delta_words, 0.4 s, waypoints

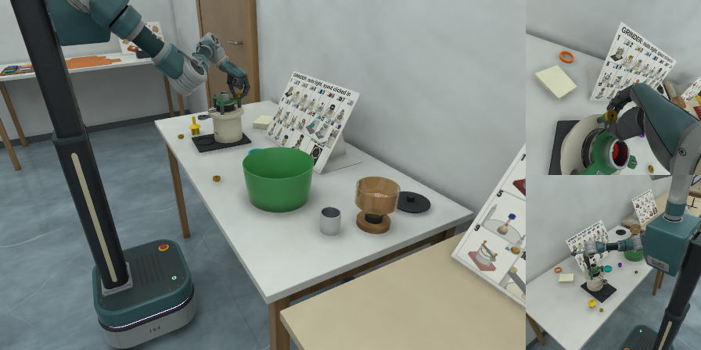R -116 396 1432, -1 100 -2, 99 1 -11, 17, tips 14 30 124, 23 63 125, 7 63 125, -10 42 56, -22 42 51. Base. Camera 1333, -2 48 88, 100 4 0

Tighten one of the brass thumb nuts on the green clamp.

R up 1 away 1 cw 7 close 15t503519494i499491497m499491496r500500500l501499501 B500500500
